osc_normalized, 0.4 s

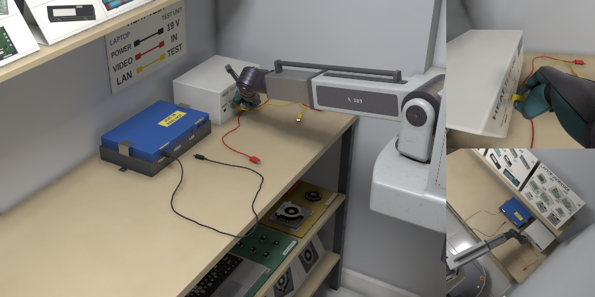R 773 -222 58, 61 2 -79, -15 -98 -14, 0, tips 14 37 121, 16 61 122, 7 33 70, -8 29 64, -17 31 57. Base. Camera -300 1497 1074, 47 -72 -51, -84 -54 -2

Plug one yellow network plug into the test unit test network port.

[-0.001, -0.004, 0.002, 0.000, 0.010, 0.000, 1.00, -0.012, 0.001, 0.000, 0.000, -0.010, -0.006, 0.000, 0.000, 0.000, 0.000, 0.000, 0.000, 0.000, 0.000, 0.000, 0.000, 0.000, 0.000]
